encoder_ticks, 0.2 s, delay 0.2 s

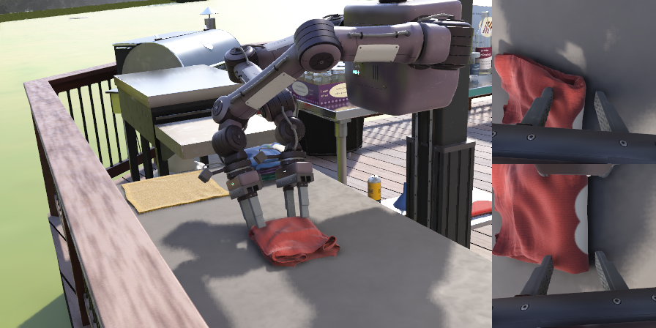R joints 79 20 -104 105 -49 -20 164, 402 90 834, 15 42 -90, 8 -91 -41, 55. L joints 98 -12 -138 61 -76 26 -22, 515 89 835, -8 42 -90, -2 -91 -42, 55. Torso joints 719. Base. Camera 987 1235 1375, -35 -89 -30, -92 39 -7
2948,2271,869,3245,1493,1821,3914,55,3160,1914,480,2744,1184,2346,1793,55,719,0,0,2048

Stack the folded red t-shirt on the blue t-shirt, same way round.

2936,2260,865,3228,1503,1817,3903,48,3146,1914,472,2734,1191,2341,1790,48,719,0,0,2048
